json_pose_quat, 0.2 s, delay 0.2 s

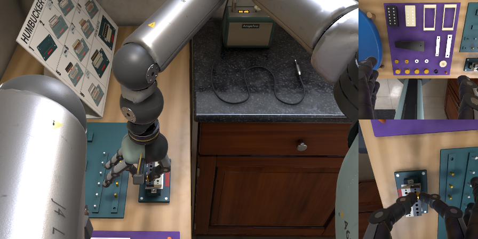R 430 -300 63, 3 0 -100, 100 9 3, 1, tips 0 -10 145, 23 87 140, 0 8 146, -23 89 140. L 485 -28 256, 0 0 -100, 0 -100 0, 126, tips 0 76 145, 23 -74 147, 0 -74 147, -23 -74 147. Base. Camera 311 150 769, 7 -66 -75, -100 -10 0
{"right": {"position": [0.430, -0.300, 0.063], "rotation": [0.012, 0.673, 0.740, 0.008], "gripper": 0.001, "thumb": [0.000, -0.010, 0.145], "index": [0.023, 0.087, 0.140], "middle": [0.000, 0.008, 0.146], "ring": [-0.023, 0.089, 0.140]}, "left": {"position": [0.485, -0.028, 0.256], "rotation": [0.001, -1.000, 0.000, 0.001], "gripper": 0.126, "thumb": [0.000, 0.076, 0.145], "index": [0.023, -0.074, 0.147], "middle": [0.000, -0.074, 0.147], "ring": [-0.023, -0.074, 0.147]}, "base": [0.000, 0.000, 0.000]}

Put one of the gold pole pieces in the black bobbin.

{"right": {"position": [0.426, -0.304, 0.057], "rotation": [0.008, 0.673, 0.740, 0.004], "gripper": 0.000, "thumb": [0.000, -0.007, 0.143], "middle": [0.000, 0.001, 0.143], "ring": [-0.023, 0.093, 0.137]}}
